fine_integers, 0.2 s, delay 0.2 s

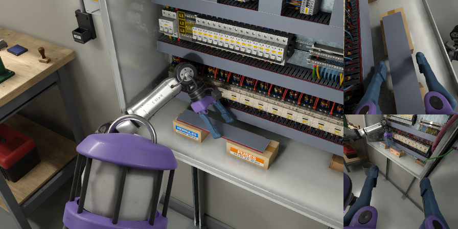R 421 -64 204, 14 96 -24, 99 -15 -3, 100. L 391 571 73, 45 -45 -78, -70 -71 0, 72. Camera 115 -292 889, 10 76 -64, 98 -19 -7
42141,-6395,20367,-15144,-12718,-11552,10000,39074,57135,7266,25348,-10419,8966,7151

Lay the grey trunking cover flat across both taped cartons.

42135,-6402,20373,-15141,-12719,-11553,10000,35896,53903,13297,25353,-10434,8983,8977
